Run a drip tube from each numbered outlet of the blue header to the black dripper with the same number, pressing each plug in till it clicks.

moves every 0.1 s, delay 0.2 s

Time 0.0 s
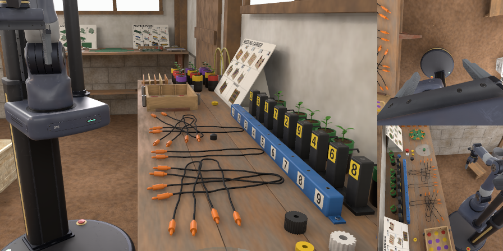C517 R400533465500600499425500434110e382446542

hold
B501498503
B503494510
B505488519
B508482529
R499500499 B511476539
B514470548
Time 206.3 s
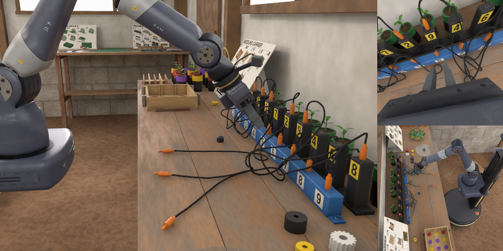C517 R543570469556583507512500401021e442471468

R476493489498503518500
R476495490499503519500
R476496490499503519500
R477498490499503518500
R476499490499503518500
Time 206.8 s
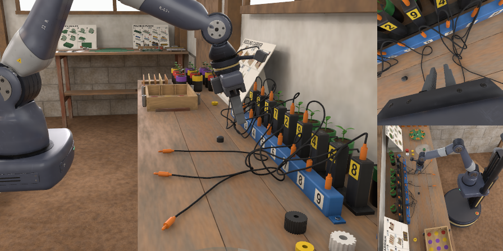C517 R530566464525597501506500400021e441470467

R476502491500503519500
R477504491500503519500
R477507490500503518500
R477510490500503518500
R476512491500503518500
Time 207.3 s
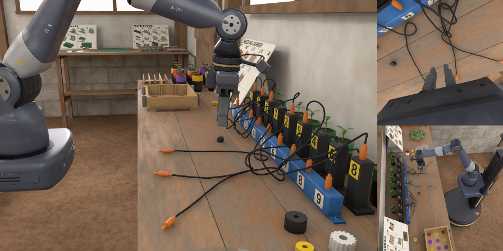C517 R518567459491600500500500400021e446475465

R477515491501503518500
R477518491501503518500
R477520491501502518500
R476520491501502518500
R478519491501503517500
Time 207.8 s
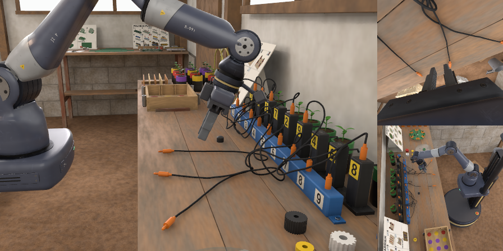C517 R506575454459591502494500400021e455483461

R480518492501503515500
R484514493501502512500
R488509495501501509500
R492506497501501505500
R496503499500500502500
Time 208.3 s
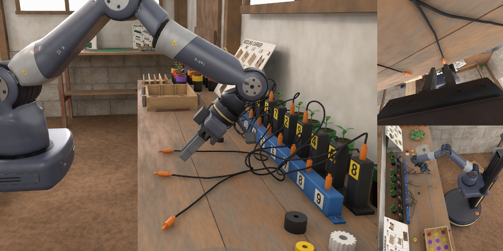C517 R495585449434575506490500401021e464495457

R499500500500500501500
hold
hold
hold
R491502499500501500500
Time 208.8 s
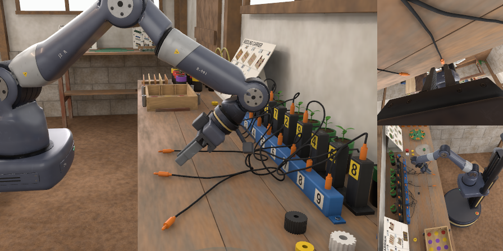C517 R493587449430571508489500401021e465498456

R484505499500502500500
R480509499500504499500
R480511499500504499500
R485511499
R493510499500501500500
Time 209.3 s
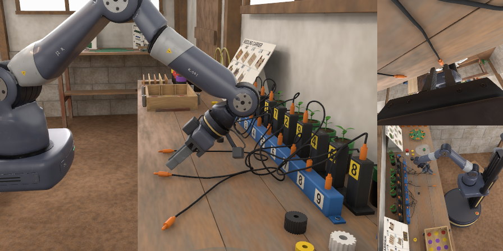C517 R487590448431571510485500401021e463495455

R498509500
R499507500
R500505500
hold
R499501500
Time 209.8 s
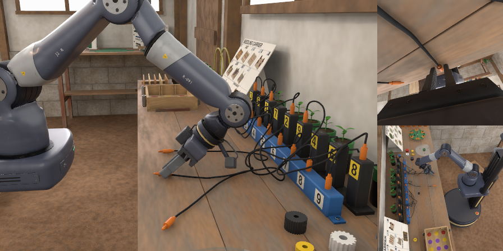C517 R484595448431571511484500401021e464496454

R499501500500500500479
hold
hold
hold
hold
hold
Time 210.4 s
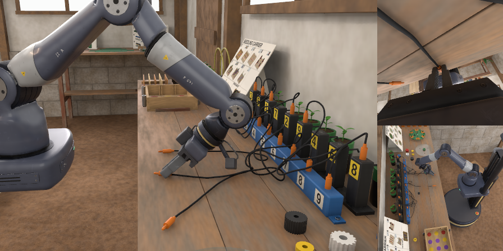C517 R484595448430571512484500401011e464497454

R499486499499500495500
R502470499498500490500
R513459498498499486500
R526458496498497484500
R536460494497496483500
R542464493497496483500
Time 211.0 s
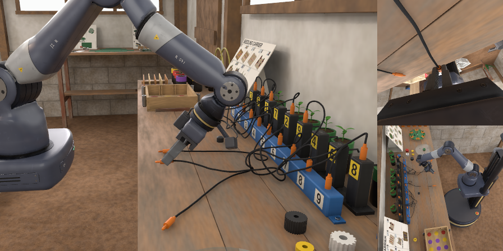C517 R487585448440579510484500401011e457486455

R545466493498496483500
R545466492499496482500
R545467492499496481500
R546467492498496481500
R546470493499496482500
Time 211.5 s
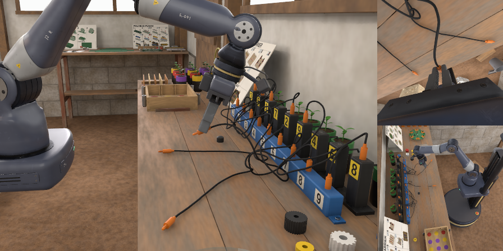C517 R510564444468595503492500400011e451479458

R547472493499495481500
R545476492500495481500
R545478492500496481500
R545482493500497481500
R544486493500496480500
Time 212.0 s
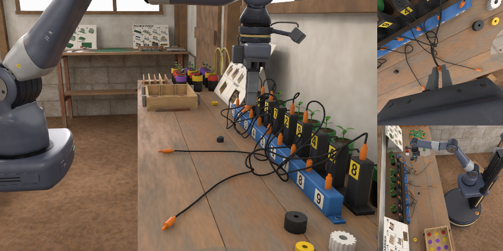C517 R535548440502600500500500400011e452481457

R543491493501496480500
R543495493502496480500
R542499493502496481500
R542501493501496481500
R539508494502497481500
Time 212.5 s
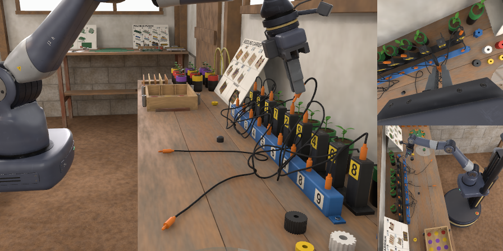C517 R560542437537593503507500400011e456486454

R536517495502497481500
R524528496502498484500
R511536498502499489500
R503534499501500493500
R500528500500500496500
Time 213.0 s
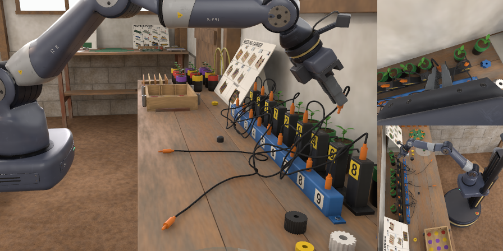C517 R580548434564576509514500401011e461493450

R499517500500500498500
R499510500501500499500
hold
hold
hold
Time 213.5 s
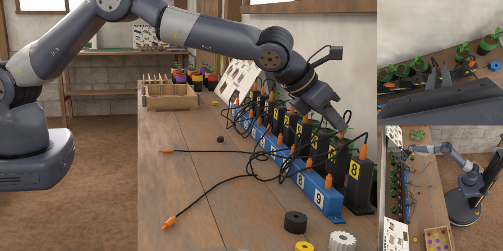C517 R581561434570571510514500401011e462495449

hold
hold
hold
hold
hold
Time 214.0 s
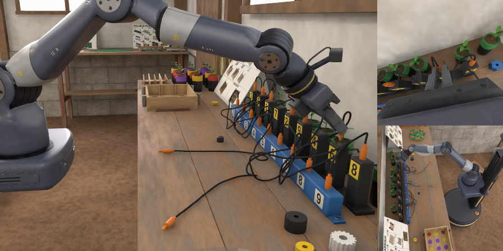C517 R581561434570571510514500401011e462495449

hold
hold
R499502501
R499505501
R499506500
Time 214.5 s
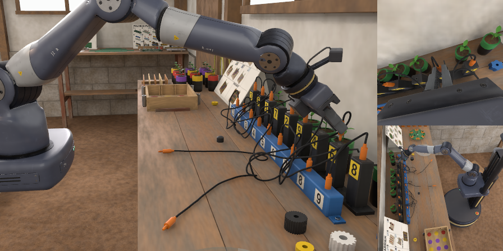C517 R581561434570571510514500401011e462495449

R499506500
R499506500
R498508501500500500500
R498511501500500500500
R498513501
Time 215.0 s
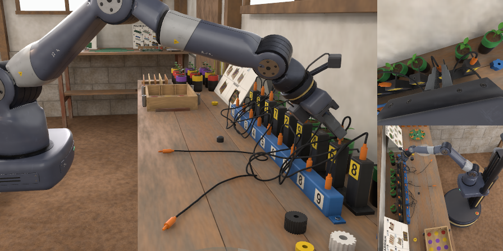C517 R581564434570570510514500401011e462496449

R497516501
R497517501
R498507501
R499499501
R499498501
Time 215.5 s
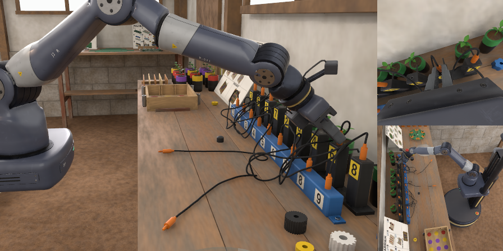C517 R581567434572568509513500401011e463497449

R499497501
hold
hold
hold
hold
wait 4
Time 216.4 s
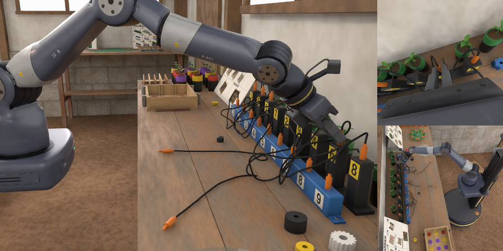C517 R581567434570571510514500401011e463497449

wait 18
R499496501
hold
hold
hold
hold
hold
hold
R499499500500500500500
hold
hold
hold
R499499501500500500510
hold
R499499500
hold
R496495499
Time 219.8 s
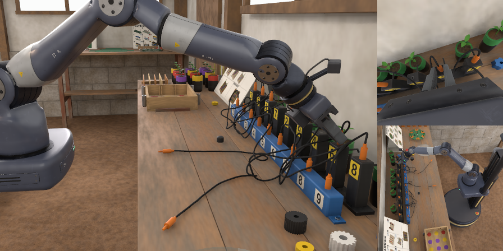C517 R581567434570571509514500401021e463497449

R487486498500500499500
R478478500500500500500
R469478504500500505500
R466485511499500510500
R466494517498500515500
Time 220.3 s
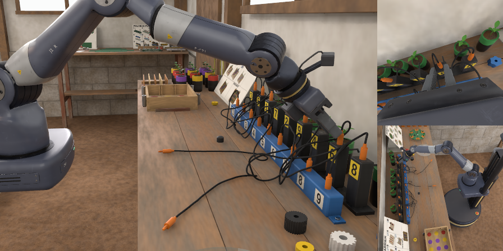C517 R576562433570571509513500401021e459491450

R466501522498500518500
R466503522497500518500
R467503522497500518500
R467503522498500519500
R467504523498500519500
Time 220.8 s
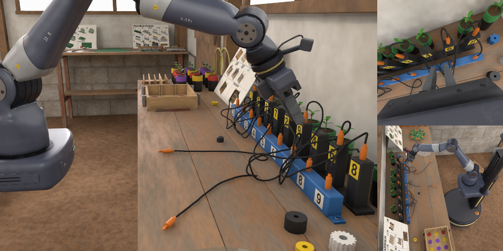C517 R558559442550587507514500401021e451480456

R467504523497500519500
R467505523497500519500
R468506522498500518500
R467508523498500519500
R467509522498500519500
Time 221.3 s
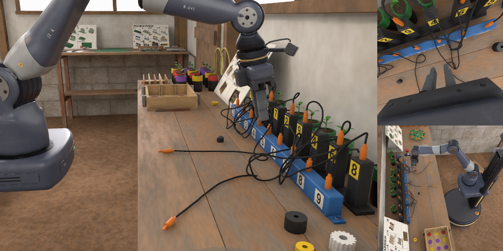C517 R541561455518598502513500401021e450478463

R468511522498500518500
R468512523498500518500
R467514523497499519500
R468516522497499518500
R468518522498500518500
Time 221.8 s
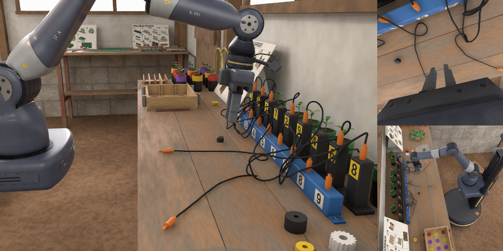C517 R523567467484599498513500401021e453481469

R468519522498500518500
R468520522498500518500
R468520522498500518500
R470519521498500517500
R473517518498500515500
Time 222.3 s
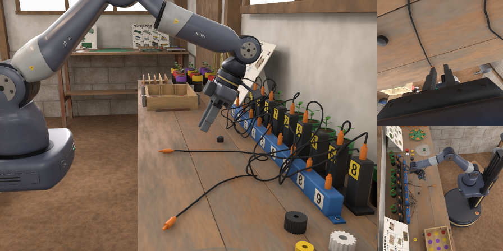C517 R506577479452588493514500401021e459488476

R479513514498500512500
R485509510499501509500
R491504506500501505500
hold
R498500500
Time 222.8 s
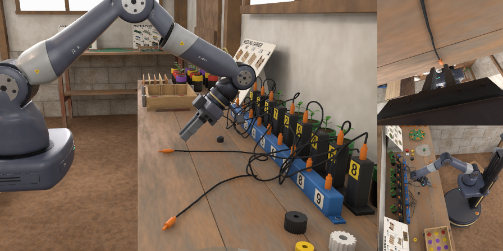C517 R494586488431572490514500401021e465497482

hold
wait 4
R500500499
hold
R499499499
R499499499
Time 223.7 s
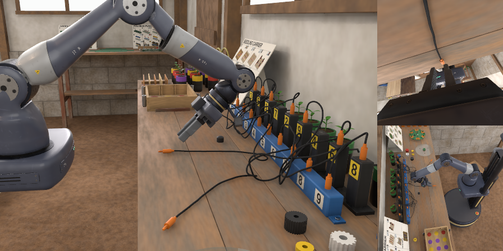C517 R493587489430571491513500401021e465497483

hold
R499500499
R493501498
R486504496500499500500
R481507494
R479510494500499500500
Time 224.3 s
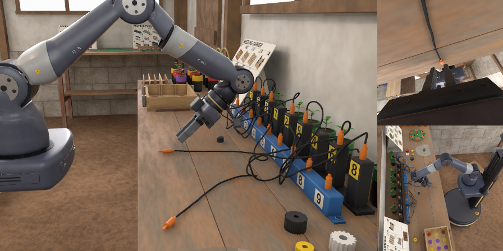C517 R491587488430571491513500401021e465497482

R483511495
R491510498
R497509499
R499508500
R499505499
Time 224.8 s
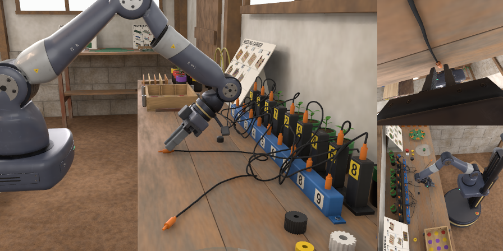C517 R484593486430571490515500401021e463494482

R499503499
hold
hold
R499501500500500500479
hold
hold
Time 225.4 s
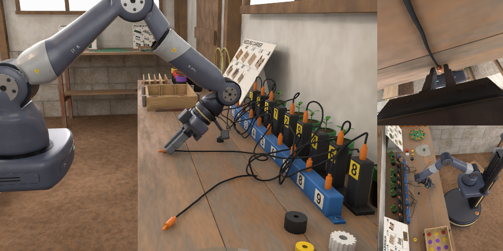C517 R484595486430571490515500401021e464495482

hold
hold
hold
R499485499501500495500
R502469498501500490500
R512459494502500486500
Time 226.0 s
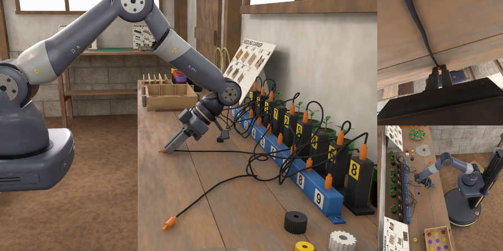C517 R484595486430571490515500401011e464496482

R524459491502500485500
R535461487503500483500
R541465485503500483500
R542467484502500483500
R543467484502500483500
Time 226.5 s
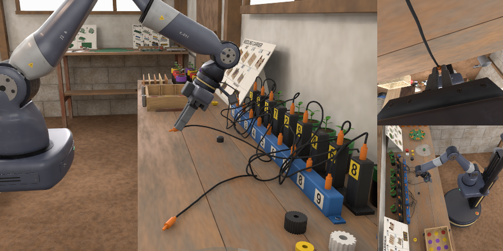C517 R494576483450587493515500401011e452480478

R544466484502500482500
R544468484502500482500
R544470485503500482500
R546471484503500481500
R545475484503500481500
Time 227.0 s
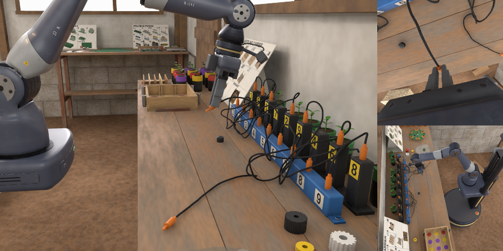C517 R518558474480598497515500401011e448476472

R545477484503501480500
R544482484502500480500
R544485484502500480500
R543490485503500481500
R543495485503500481500
